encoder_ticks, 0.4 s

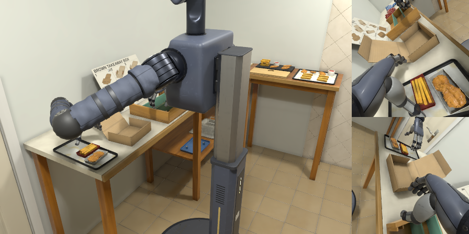R joints 29 74 -59 140 50 -42 13, 342 -167 987, 5 6 -100, 58 81 8, 53, tips 15 13 124, 21 81 125, 4 81 125, -12 82 121, -28 84 109. L joints 52 56 -68 95 102 -59 -61, 481 211 943, 0 -2 -100, -7 100 -2, 96, tips 15 26 114, 21 -121 114, 4 -125 112, -12 -126 109, -29 -121 88. Torso joints 810. Base. Camera -468 1006 1591, 47 -77 -43, -86 -51 -2
2375,2895,1378,3639,2615,1574,2193,53,15,13,124,21,81,125,4,81,125,-12,82,121,-28,84,109,2635,2683,1273,3128,3203,1378,1350,96,15,26,114,21,-121,114,4,-125,112,-12,-126,109,-29,-121,88,810,0,0,2048

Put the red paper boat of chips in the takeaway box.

2376,2894,1378,3637,2616,1573,2191,53,15,13,124,21,81,126,4,81,125,-12,81,121,-28,84,109,2637,2676,1278,3104,3217,1359,1312,96,16,32,111,21,-125,112,4,-125,112,-12,-126,109,-29,-121,88,810,0,0,2048
